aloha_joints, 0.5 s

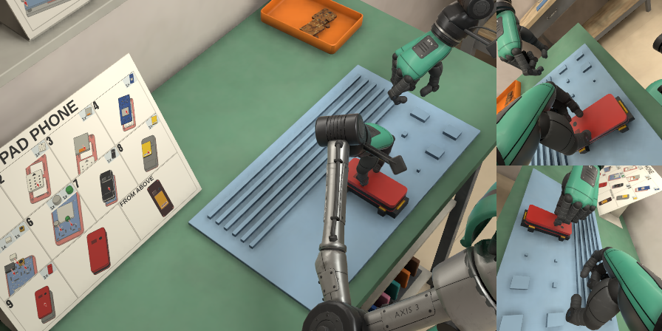R joints 111 70 -125 121 101 -36 -24, 404 -166 90, 0 0 -100, 43 90 0, 17, tips 17 24 106, 17 70 108, 6 43 74, -10 40 66, -22 39 60. L joints 40 35 -48 113 71 -77 -33, 373 14 62, 0 0 -100, 0 100 0, 13, tips 15 -26 124, 15 -65 125, 6 -43 74, -10 -40 65, -21 -39 59. Torso joints 299. Base. Camera -29 835 1180, 41 -48 -78, -77 -64 -1
[0.690, 0.604, -0.846, 1.981, 1.246, -1.341, -0.579, 0.14, 0.015, -0.026, 0.124, 0.015, -0.065, 0.125, 0.006, -0.043, 0.074, -0.010, -0.040, 0.065, -0.021, -0.039, 0.059, 1.946, 1.223, -2.174, 2.117, 1.755, -0.633, -0.414, 0.18, 0.017, 0.024, 0.106, 0.017, 0.070, 0.108, 0.006, 0.043, 0.074, -0.010, 0.040, 0.066, -0.022, 0.039, 0.060, 0.299, 0.000, 0.000, 0.000]

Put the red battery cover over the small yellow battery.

[0.679, 0.615, -0.851, 2.014, 1.229, -1.340, -0.559, 0.12, 0.015, -0.027, 0.124, 0.015, -0.066, 0.125, 0.007, -0.043, 0.075, -0.010, -0.040, 0.066, -0.021, -0.039, 0.060, 1.946, 1.223, -2.174, 2.117, 1.755, -0.633, -0.414, 0.18, 0.017, 0.024, 0.106, 0.017, 0.070, 0.108, 0.006, 0.044, 0.074, -0.010, 0.040, 0.066, -0.022, 0.039, 0.059, 0.299, 0.000, 0.000, 0.000]
